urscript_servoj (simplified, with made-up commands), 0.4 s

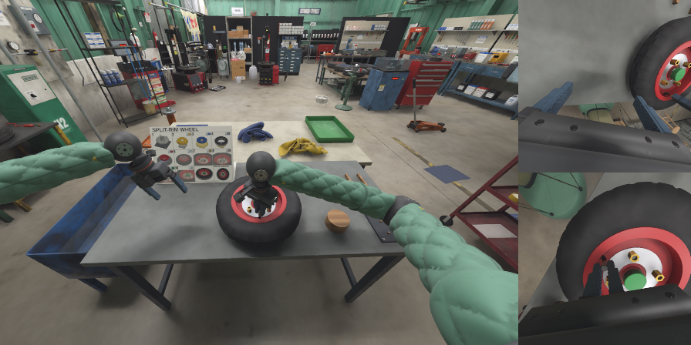R joints 57 31 -65 129 -110 111 127, 548 -23 915, 1 1 -100, 64 77 1, 12. L joints 74 72 -76 126 -83 76 48, 603 303 968, 0 -34 -94, -6 -94 34, 110. Torso joints 656. Base. Camera 148 1 1426, 77 -4 -63, -5 -100 0
right: servoj([0.9941, 0.5479, -1.1376, 2.2430, -1.9208, 1.9332, 2.2166])
right: rq_move(227)
left: servoj([1.2945, 1.2602, -1.3332, 2.1988, -1.4502, 1.3222, 0.8449])
left: rq_move(0)
set_torso([0.656])
set_base([0.000, 0.000, 0.0000])

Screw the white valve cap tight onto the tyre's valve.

right: servoj([0.9307, 0.5203, -1.0688, 2.2423, -1.9485, 1.9988, 2.7994])
right: rq_move(193)
left: servoj([1.2939, 1.2602, -1.3335, 2.1979, -1.4502, 1.3218, 0.8440])
set_base([0.000, 0.000, 0.0006])
